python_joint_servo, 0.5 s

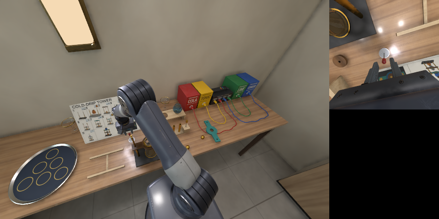R joints -26 54 76 0 50 26, 521 229 103, -1 0 -100, 0 100 0, 33. Torso joints 536. Base. Camera 18 129 803, 66 -22 -72, -31 -95 0
arm.servo_j([-0.460, 0.949, 1.325, 0.001, 0.873, 0.456])
arm.gripper.move(0.033)
torso.move(0.536)
base.move(0.000, 0.000, 0.000)

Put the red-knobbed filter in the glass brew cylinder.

arm.servo_j([-0.461, 0.984, 1.328, -0.001, 0.830, 0.458])
arm.gripper.move(0.025)
